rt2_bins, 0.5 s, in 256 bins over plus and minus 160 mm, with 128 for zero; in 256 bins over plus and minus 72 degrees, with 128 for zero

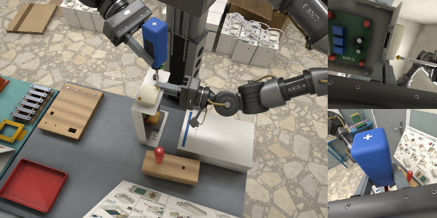R 410 200 422, 7 88 -47, 100 -8 0, 42. L 389 190 259, 30 -95 0, 0 0 100, 3. Base. Camera 708 425 794, -42 -28 -86, -56 83 0

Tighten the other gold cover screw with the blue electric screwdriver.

0 128 128 127 128 128 128 181 128 128 128 128 128 128 255 128 128 128
